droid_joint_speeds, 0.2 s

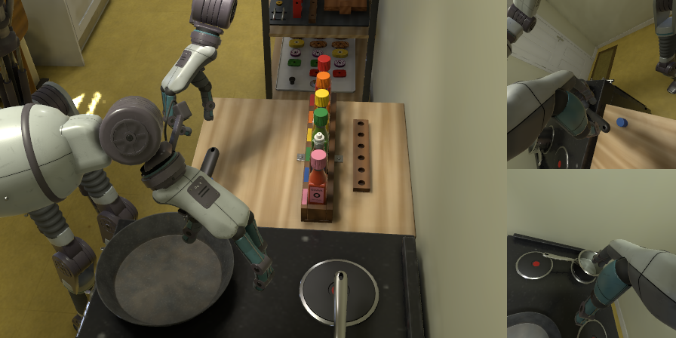R joints 100 49 -84 94 -116 71 -132, 804 -245 326, 0 0 -100, 100 0 0, 119, tips 21 -14 152, 30 130 154, 6 130 155. L joints 106 60 -106 131 99 -41 -49, 470 88 206, 28 -8 -96, 29 96 0, 45, tips 21 -25 153, 34 -91 155, 9 -91 154. Torso joints 555. Base. Camera 1191 -673 1084, -42 56 -71, 83 55 -5

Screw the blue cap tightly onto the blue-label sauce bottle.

[0.02, 0.01, 0.01, 0.02, 0.00, 0.01, 0.01, 0.00, 0.000, 0.000, 0.000, 0.000, 0.000, 0.000, 0.000, 0.000, 0.000, -0.37, -0.05, -0.31, 0.03, -1.25, 0.49, 0.92, 0.62, 0.000, 0.000, 0.000, 0.000, 0.000, 0.000, 0.000, 0.000, 0.000, -0.004, 0.000, 0.000, 0.00]
